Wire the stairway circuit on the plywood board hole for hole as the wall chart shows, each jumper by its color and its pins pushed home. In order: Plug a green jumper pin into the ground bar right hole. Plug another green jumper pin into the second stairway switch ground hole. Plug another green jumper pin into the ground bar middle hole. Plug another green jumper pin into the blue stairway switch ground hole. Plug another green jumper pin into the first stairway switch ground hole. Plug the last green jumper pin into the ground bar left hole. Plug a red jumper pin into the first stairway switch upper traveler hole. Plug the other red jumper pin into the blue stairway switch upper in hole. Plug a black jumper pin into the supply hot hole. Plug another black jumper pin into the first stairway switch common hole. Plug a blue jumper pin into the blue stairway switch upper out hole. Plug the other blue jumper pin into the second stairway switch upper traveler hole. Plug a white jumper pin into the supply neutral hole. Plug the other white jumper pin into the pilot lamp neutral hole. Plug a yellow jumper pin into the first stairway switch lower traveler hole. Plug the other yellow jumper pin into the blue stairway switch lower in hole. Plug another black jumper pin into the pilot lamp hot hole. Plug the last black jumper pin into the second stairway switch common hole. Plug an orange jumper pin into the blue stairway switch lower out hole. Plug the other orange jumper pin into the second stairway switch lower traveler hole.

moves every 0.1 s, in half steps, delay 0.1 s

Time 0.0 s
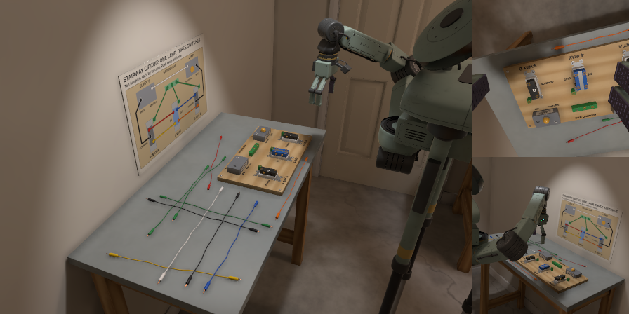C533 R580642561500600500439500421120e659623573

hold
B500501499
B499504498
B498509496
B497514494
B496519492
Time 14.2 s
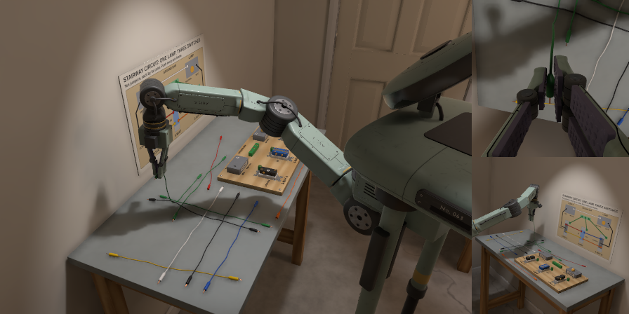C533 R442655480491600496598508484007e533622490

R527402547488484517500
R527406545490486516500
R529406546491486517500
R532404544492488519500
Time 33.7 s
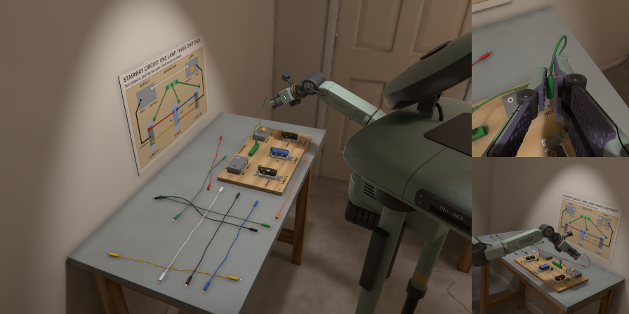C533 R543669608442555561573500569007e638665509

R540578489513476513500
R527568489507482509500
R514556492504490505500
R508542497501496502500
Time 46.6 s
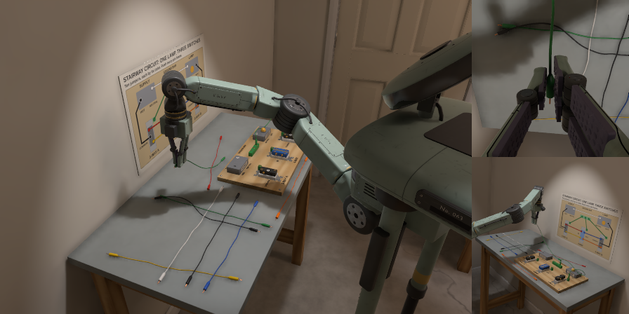C533 R454655494493600494596505472007e543625500

R512396539489480519500
R519394534490482520500
R525394529493482521500
R534396524498484520500
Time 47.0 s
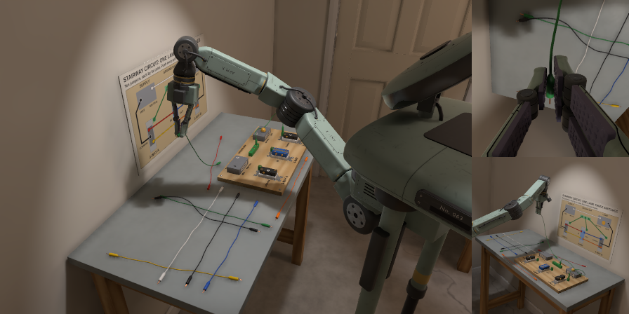C533 R458632502481597485598516485007e546618498

R540406522504486518500
R543422529510486515500
R545440544514486514500e533486507
R539470563517488515500
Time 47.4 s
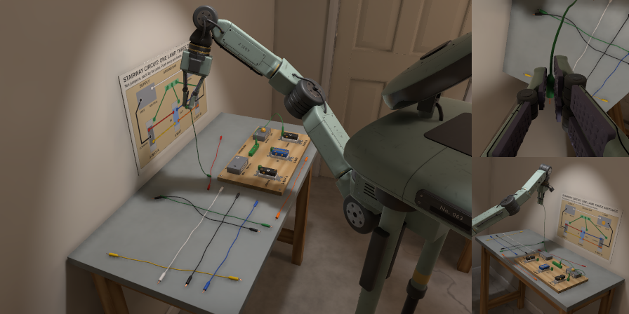C533 R467614507471595486596529497007e553612497

R535500580520490515500
R534528585523490513500
R533548581524488511500
R532564574529488511500
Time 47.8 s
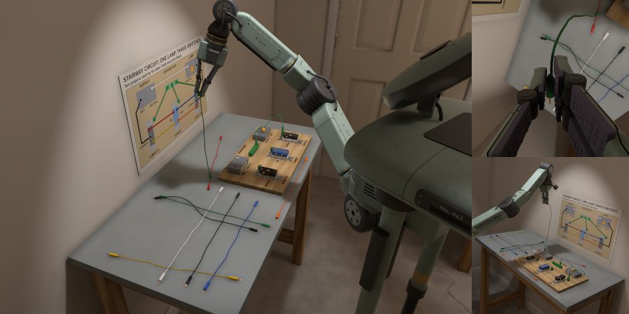C533 R474615523462593497592538509007e566617506

R535570564530490509500
R540572558533490507500
R542570551535488506500
R543568548537488504500
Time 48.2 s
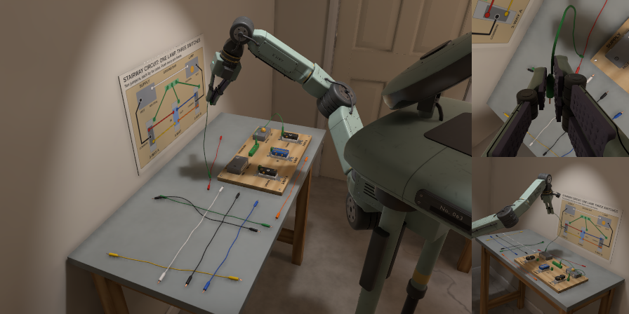C533 R482630537456589515588539526007e586626515

R546570548537488504500
R546570548537488504500e584558516
R544568549535488506500
R544568549534486504500
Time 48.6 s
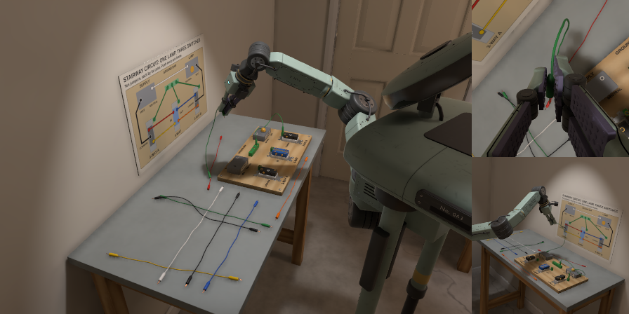C533 R491644547451580535584533544007e604638518

R547570550534484504500
R546570548534484504500
R547572550537484504500
R547572550535484506500
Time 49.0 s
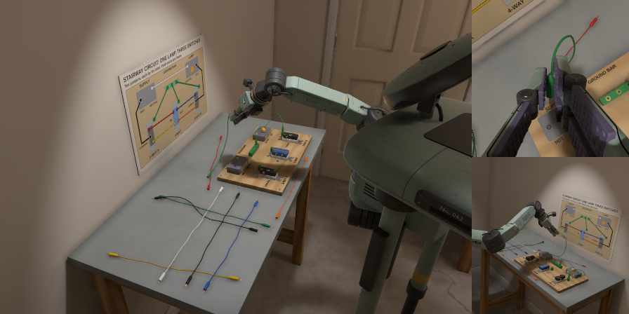C533 R501659557444568547577522560007e621652517

R547572550534482504500
R547570550531482504500
R544570547529484505500
R539566540524486504500
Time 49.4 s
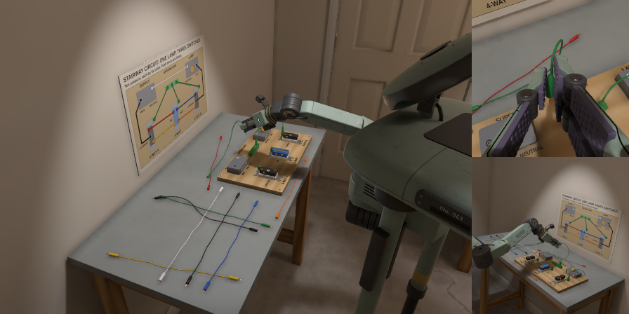C533 R511674568436553555568508573007e635670511

R528556529517488502500
R516546518510494500500
R509536508506498501500
R501524502
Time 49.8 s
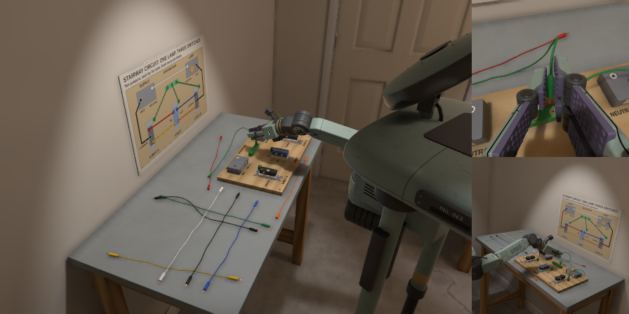C533 R516685573431546556563500578007e640680506

R500514500
R500508500
hold
hold
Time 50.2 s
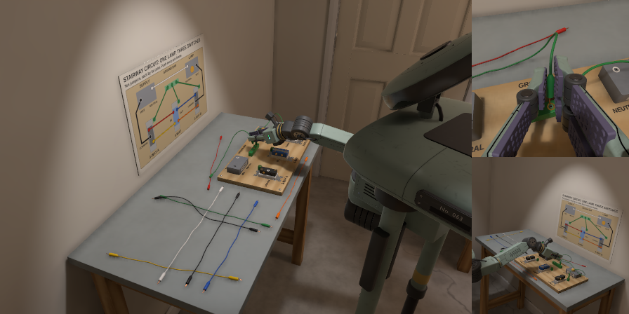C533 R516688573431546556563500578007e640682506

hold
hold
hold
hold
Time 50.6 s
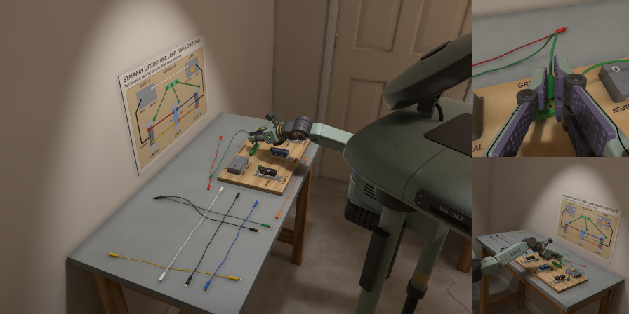C533 R516688573431546556563500578007e640682506

hold
hold
hold
hold
